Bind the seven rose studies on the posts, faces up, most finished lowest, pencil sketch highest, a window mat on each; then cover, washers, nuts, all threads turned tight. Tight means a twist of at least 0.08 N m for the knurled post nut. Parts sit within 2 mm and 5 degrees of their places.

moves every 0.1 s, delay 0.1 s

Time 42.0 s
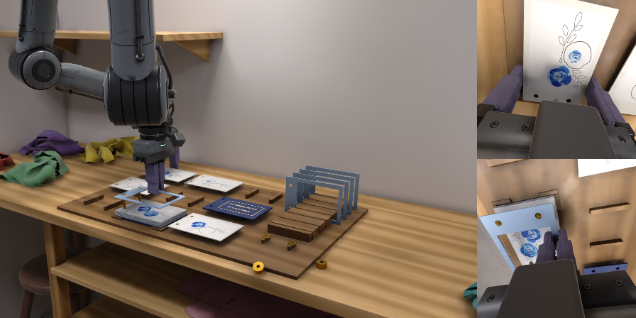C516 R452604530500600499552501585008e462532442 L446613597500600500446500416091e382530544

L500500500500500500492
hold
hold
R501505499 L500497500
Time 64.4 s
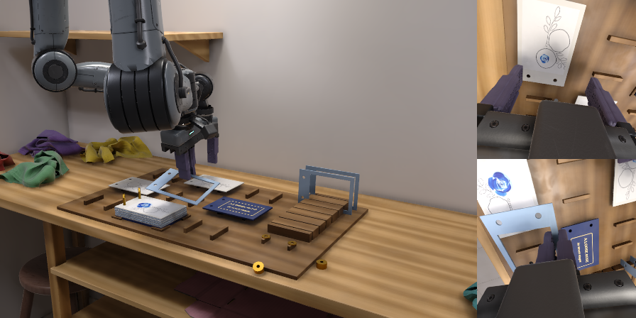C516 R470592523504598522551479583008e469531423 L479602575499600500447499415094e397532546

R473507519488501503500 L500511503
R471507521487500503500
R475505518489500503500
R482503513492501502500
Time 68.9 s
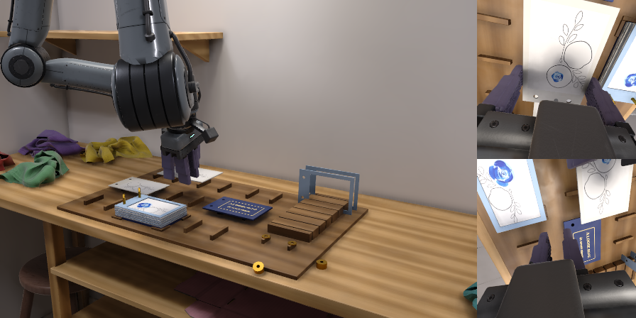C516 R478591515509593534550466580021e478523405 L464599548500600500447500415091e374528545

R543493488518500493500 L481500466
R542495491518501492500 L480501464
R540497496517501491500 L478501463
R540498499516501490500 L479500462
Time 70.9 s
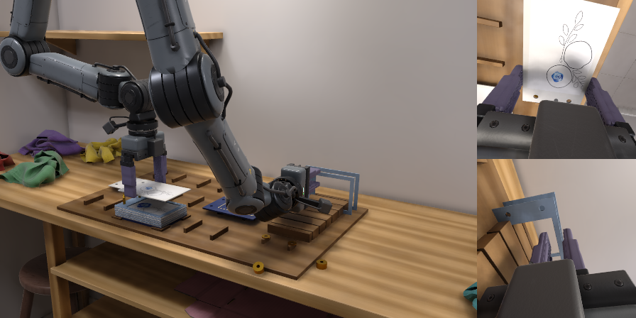C516 R547594529553503585502400503021e483529430 L448599520500600500448500415091e369525561

hold
R504500505499500501500 L497501503499501500500
R507499510 L493503505
R508499513 L493504505
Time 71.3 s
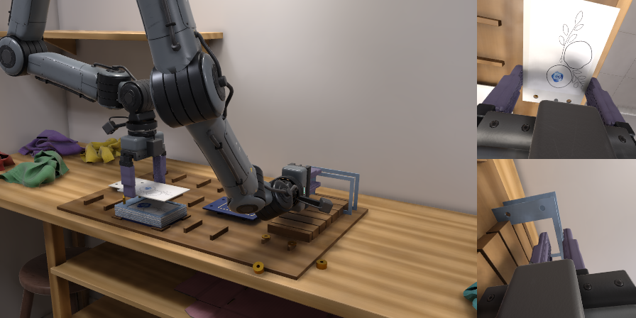C516 R548594531553505585503400504021e484529431 L447600521500600499447499415091e367524560

R507500512 L495504504500500501500
R506500509 L497503502
R504500506499500500479 L499503500
L500505501
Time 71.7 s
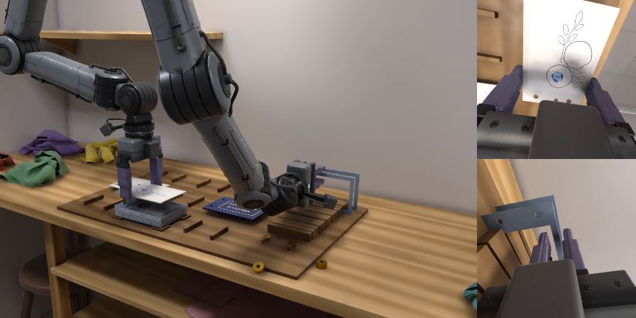C516 R551594535553505585503400504021e486529436 L445601522499600499447499415091e366524560

R500500501500500500500 L500506500
R500500500 L500508499
L500509500
L500506501
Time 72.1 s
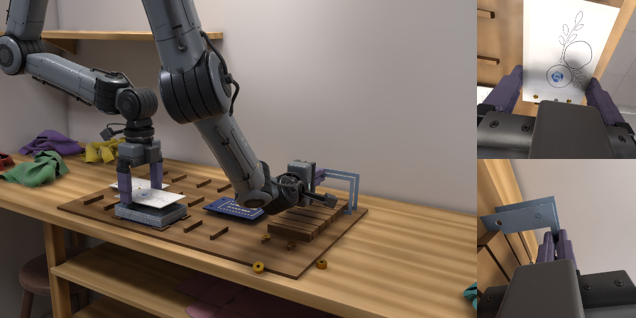C516 R551594536553505585502400504008e486529436 L445605522499600499447499415091e367524560

hold
hold
R501492500 L500504499500500499510
R500483500 L500507499501500499500
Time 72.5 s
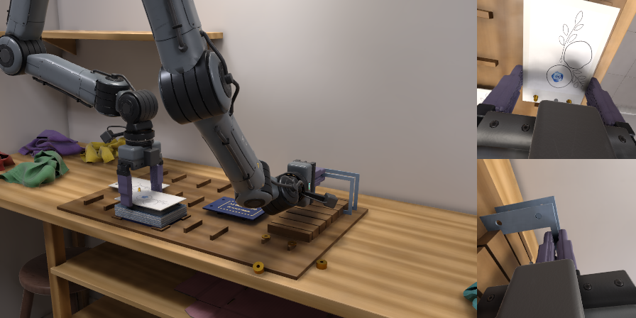C516 R551592536553505585503400504008e486529435 L445606522500600499447499415091e368524561

R494481497498500502500 L500505500
R486484493495499505500
R476491486491497508500
R468496481489496510500 L500500499
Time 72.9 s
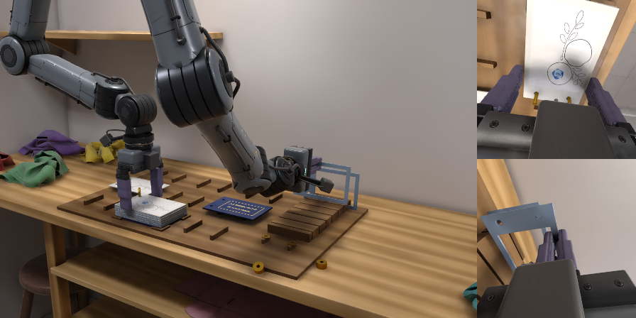C516 R543586531550519585512402515008e487526419 L445607522500600500447500415094e369524562

R463499479487496511500
R461500479486496512500 L500499500
R462499478487496513500 L500492500
R462499478487496513500 L500483502
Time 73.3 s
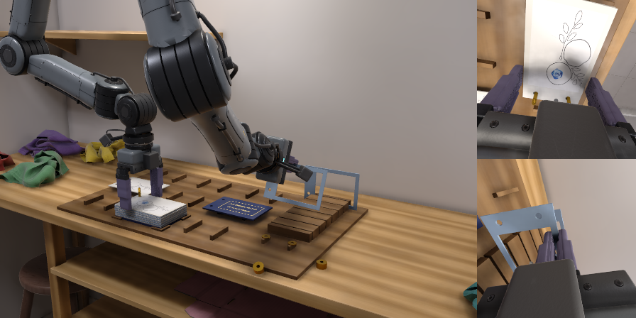C516 R526585521539544581528411535008e487519401 L445605522500600500447500415094e368524562

R461500479486496512500 L496478513
R460500481486496512500 L491477525
R459501484485497512500 L487486537
R459503488485497512500 L486496544
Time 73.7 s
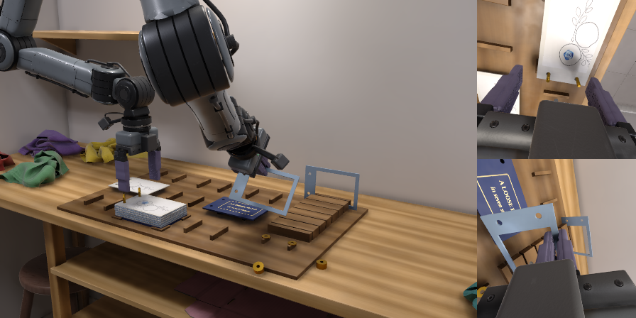C516 R511585513527565571539425553008e488513392 L442597532500600500447500415094e358520558

R459504495484498511500 L485500548
R459505500483498510500 L485501549
R458506506483499509500 L485502550
R458507510483500508500 L485503549
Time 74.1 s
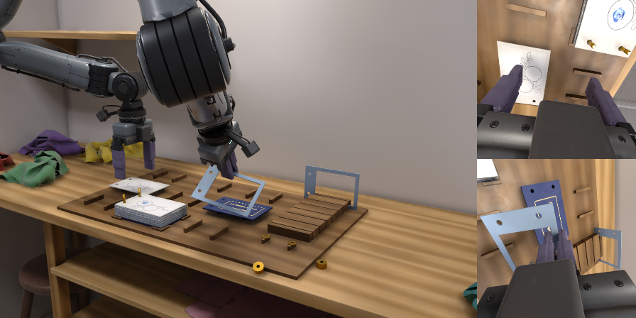C516 R490587513513585550548450572008e486517396 L434598556500600499447499415094e351517539

R458508517482500507500 L485508546501500500500
R458510522482500506500 L487513540e514507484
R458510527482500505500 L493516527e508505500
R457511528481501505500 L497516511e500502513
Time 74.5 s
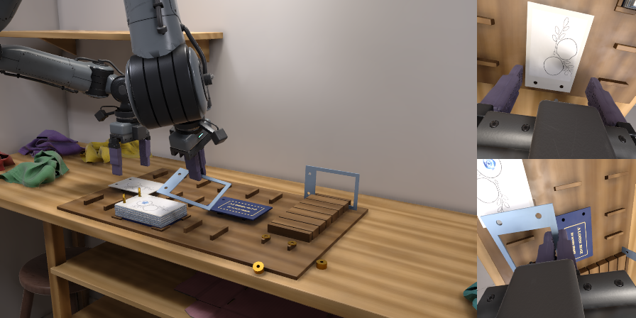C516 R474591521506596529550472582008e476528416 L430603569500600500446500416094e357519530

R458510530481501505500 L499510504
R461509529483500504500
R471506521487500503500
R481503513491501502500
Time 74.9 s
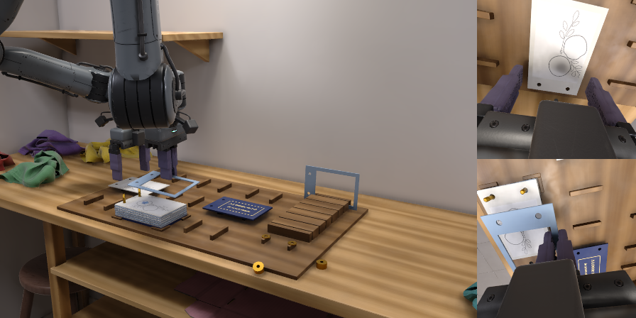C516 R457595532501600504552496585008e464532441 L429605570500600500447500415094e356519533

R490502506
R497501503499500500500
hold
L500500500
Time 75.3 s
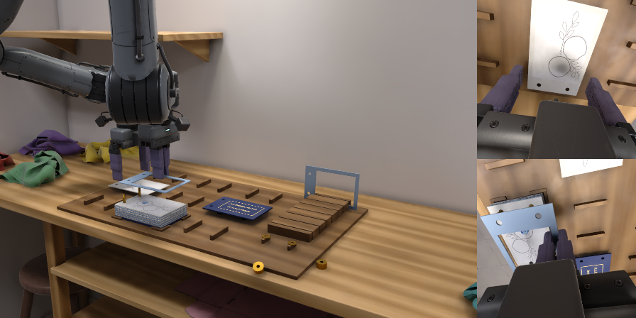C516 R455596534500600500553500585008e463532445 L429605570500600500447500415094e356519533

R499500499 L500501501
R497503494499500501500 L500508501497500502500
R495507490497500501500 L501514501495500503500
R495509490 L502514499
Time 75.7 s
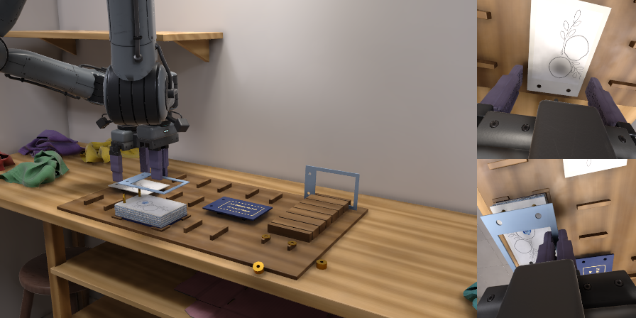C516 R454597532499600498552502585008e462532444 L429609571498600496447496415094e361522531

R495509493 L500510500499500501500
R496509496 L498505499
R499509499 L499502498
R501508500 L500503499503500498500
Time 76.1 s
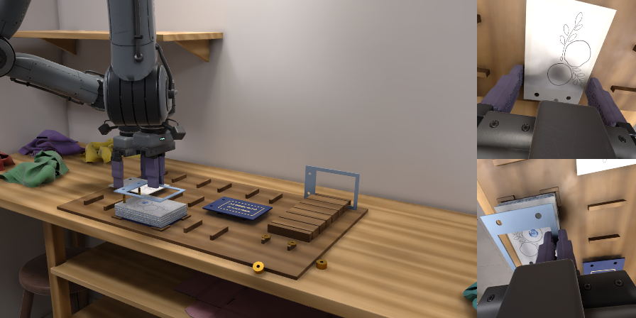C516 R452601530499600497552503585008e463532443 L429612570497600495447494416094e361522533

R500506500 L500505500505500497491
R500508500 L498503500503500498500
R500509500
R501506500
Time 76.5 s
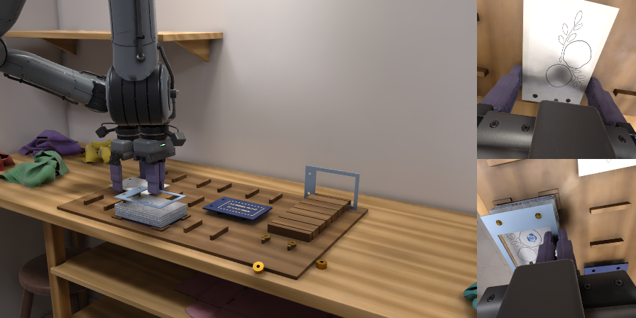C516 R452605530499600497552503585008e463532443 L429613570500600500447500415091e355520539

L500500500
hold
L500500500500500500493
hold
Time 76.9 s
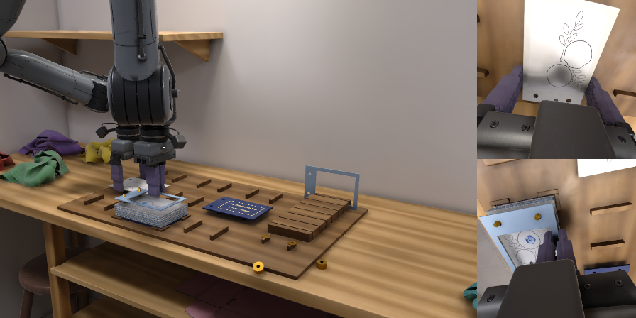C516 R452605530499600497552503585008e464532444 L429613570500600500447500415091e355520539

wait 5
R500503500501500499510 L499498500
R500506500501500498508 L499496500
L500494499
R500501500 L500491499
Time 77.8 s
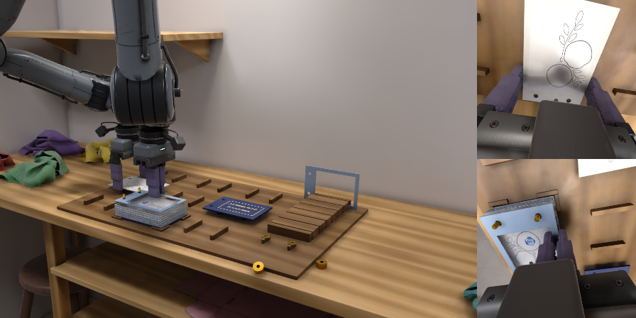C516 R452607530501600498552501585008e465532444 L429611570500600500447500415091e355519538

L500488500
L500486500
L501484498
R500498500 L502483495
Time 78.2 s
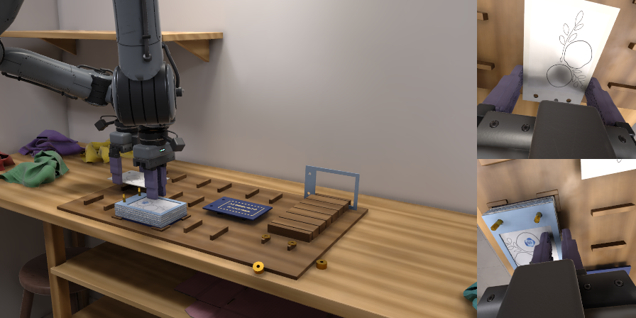C516 R452607530501600498553501585017e465532444 L429606570500600500447500415091e355519533

R500491500 L504483490
R502482499501500500505 L505485486
R513476493506499499500 L507490482
R526474485510499497500 L509495479
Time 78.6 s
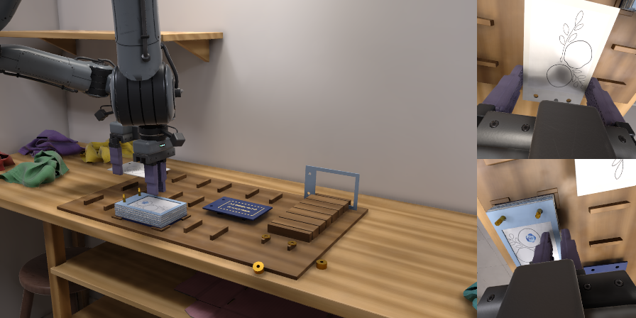C516 R454600529502600503552497585016e466532439 L431599564500600500447500415091e354518530

R537479478514500495500 L510498475
R541486476517500495500 L510499475
R544488475518499495500 L510500474
R544489477518499494500e546474448 L511501472
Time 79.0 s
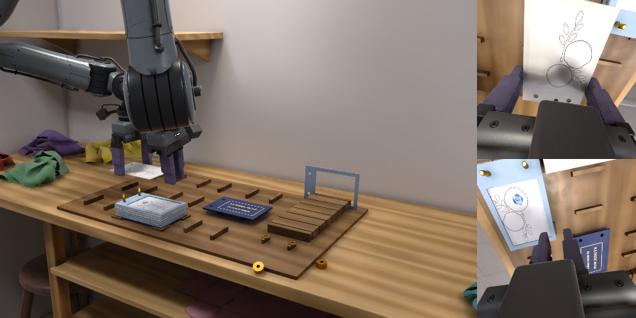C516 R469593520508597523551477583021e481527416 L435598554500600500447500415091e351517541

R543490481517499493500 L511501471
R543492484517499493500 L511501469
R543494489517500493500 L513501466
R542495493517501492500 L514501464
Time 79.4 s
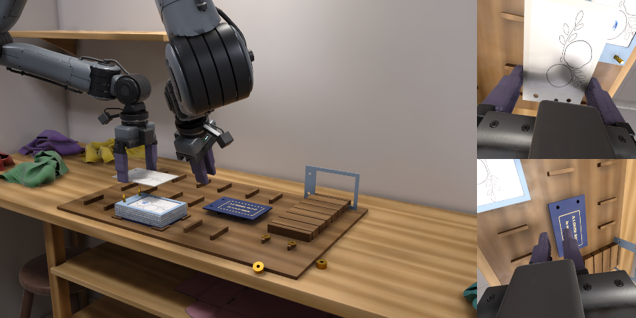C516 R489589512516587547546451574021e497514400 L440599541500600500447500415091e355519554

R542497499517501491500 L514501461500499500500
R542498503516501491500 L514501460
R542500508516501490500 L512500468
R541502512516502489500 L509500477
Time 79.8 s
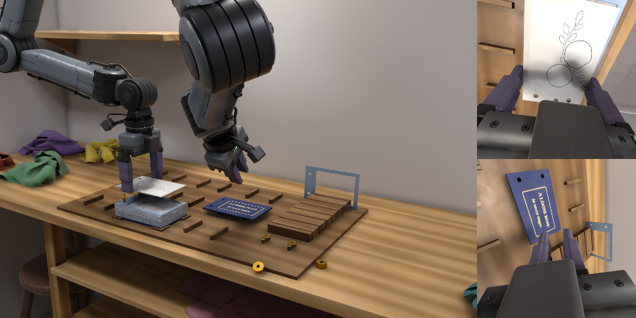C516 R507587512527570566539429558021e499510395 L447599524500600501448501415091e367524561

R539504517515502489500 L503500488
R538505520515503489500
R538505523515503489500
R538506523514503488500 L500500500
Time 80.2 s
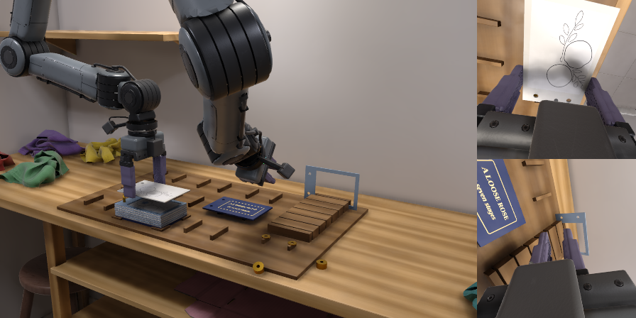C516 R527589522541543580526410535021e497516403 L448599520500600500448500415091e369525560

R538506523514503488500
R537507523514503489500
R536506522514504490500
R534505520513503490500
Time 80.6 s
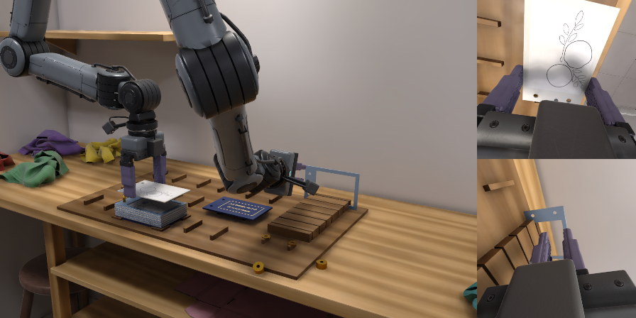C516 R544592532550517585511402514021e493525422 L448599520500600500448500415091e369525561

R525504516510502492500
R517503510506502495500
R508503504
R502501501501501499500
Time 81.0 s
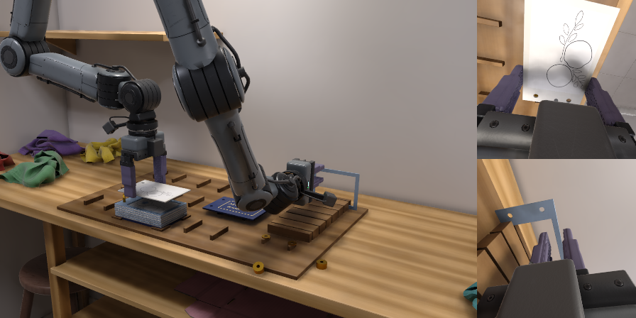C516 R551593537553504585502400503021e491528439 L448599520500600500447500415091e369525560

hold
hold
R504500505499500500500 L497501503
R507500510 L494502505
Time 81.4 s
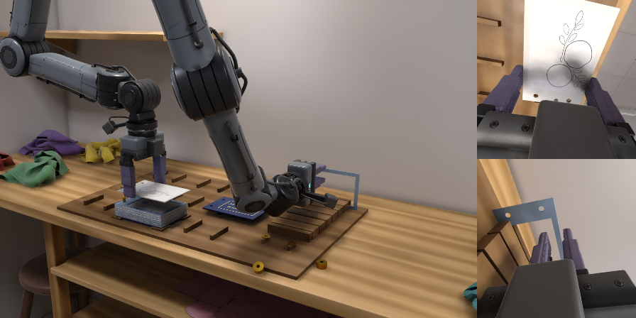C516 R552593537553504585502400503021e490528441 L448599520500600500448500415091e369525561

R508500513 L493503506
R506501511 L494503504
R506501508 L496503501
R504501507500500501479 L499504500
